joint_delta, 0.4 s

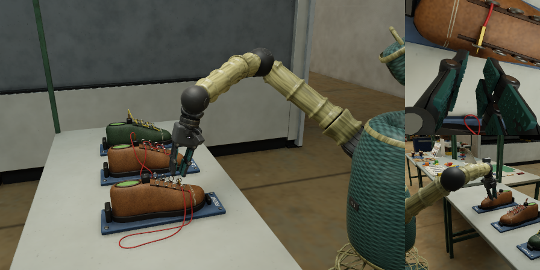R joints 131 28 62 96 -66 -70 -43, 787 -32 941, 26 8 -96, 94 21 27, 22. Torso joints 366. Camera 767 969 1426, -6 -94 -35, -100 7 -1

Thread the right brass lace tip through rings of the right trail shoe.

R500498497502496503503500
